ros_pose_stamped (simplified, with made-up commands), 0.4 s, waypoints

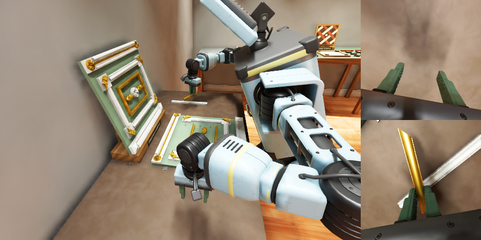R 431 -353 94, 0 0 -100, 87 -49 0, 15. L 298 452 97, 0 0 -100, 100 -1 0, 63. Base. Camera 244 794 623, 21 -81 -54, -98 -22 -5
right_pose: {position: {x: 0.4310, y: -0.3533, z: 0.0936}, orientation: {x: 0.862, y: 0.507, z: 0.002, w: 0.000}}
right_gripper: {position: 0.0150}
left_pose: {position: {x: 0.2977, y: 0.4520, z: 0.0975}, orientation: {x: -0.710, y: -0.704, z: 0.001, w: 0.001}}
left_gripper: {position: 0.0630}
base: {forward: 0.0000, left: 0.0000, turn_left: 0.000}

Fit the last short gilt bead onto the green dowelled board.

right_pose: {position: {x: 0.4045, y: -0.2680, z: 0.0952}, orientation: {x: 0.667, y: 0.745, z: 0.001, w: 0.000}}
right_gripper: {position: 0.0070}
left_pose: {position: {x: 0.2977, y: 0.4520, z: 0.0976}, orientation: {x: -0.710, y: -0.704, z: 0.001, w: 0.000}}
base: {forward: -0.0001, left: 0.0001, turn_left: 0.000}
